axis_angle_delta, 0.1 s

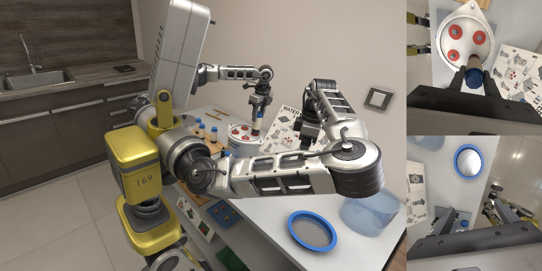R 398 -255 353, 0 0 -100, -87 -50 0, 88. L 550 74 295, 0 0 -100, 100 6 0, 39. Base. Camera -202 -550 767, 49 70 -53, 83 -56 3

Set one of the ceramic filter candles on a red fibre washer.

right position: 0.0 0.0 0.0
left position: 0.0 0.1 -0.8; gripper: 0.0
base: 0.0 0.0 0.0
